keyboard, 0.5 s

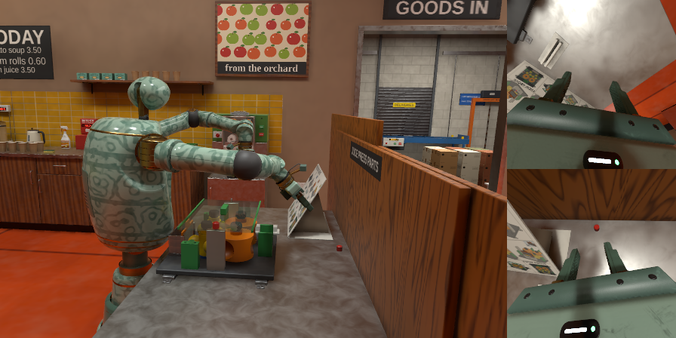R 215 376 1366, 66 74 11, 18 -2 -98, 46. L -37 316 1701, 0 100 1, -42 -1 91, 72. Base. Camera 1418, 0 17 99, 100 -2 0

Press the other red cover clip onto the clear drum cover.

R> d32 f32 w2
